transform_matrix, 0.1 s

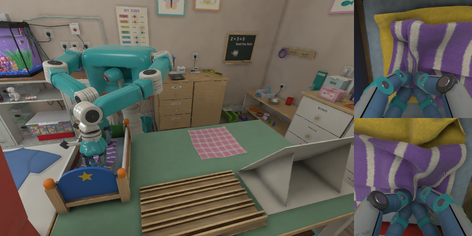R 498 97 84, 2 18 -98, -92 40 6, 1, tips 0 -9 123, 10 0 126, 0 5 123, -7 0 124. L 649 145 85, 15 1 -99, -39 -92 -7, 4, tips 0 9 124, 9 0 125, 0 -8 124, -8 0 125. Base. Camera 1023 486 546, -86 -12 -50, -15 99 3
right matrix: -0.402 -0.915 0.017 0.498 -0.899 0.398 0.185 0.097 -0.176 0.059 -0.983 0.084; gripper: 0.001; thumb: 0.000 -0.009 0.123; index: 0.010 0.000 0.126; middle: 0.000 0.005 0.123; ring: -0.007 0.000 0.124
left matrix: 0.908 -0.390 0.152 0.649 -0.396 -0.918 0.008 0.145 0.136 -0.068 -0.988 0.085; gripper: 0.004; thumb: 0.000 0.009 0.124; index: 0.009 0.000 0.125; middle: 0.000 -0.008 0.124; ring: -0.008 0.000 0.125
base: 0.000 0.000 0.000

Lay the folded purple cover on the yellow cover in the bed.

right matrix: -0.406 -0.914 -0.003 0.494 -0.892 0.396 0.216 0.103 -0.196 0.091 -0.976 0.083; gripper: 0.000; thumb: 0.000 0.002 0.117; index: -0.014 0.000 0.112; middle: 0.000 -0.011 0.112; ring: 0.013 0.000 0.112
left matrix: 0.908 -0.391 0.152 0.648 -0.397 -0.918 0.008 0.150 0.136 -0.067 -0.988 0.086; gripper: 0.000; thumb: 0.000 -0.004 0.117; index: -0.013 0.000 0.111; middle: 0.000 0.010 0.113; ring: 0.011 0.000 0.112
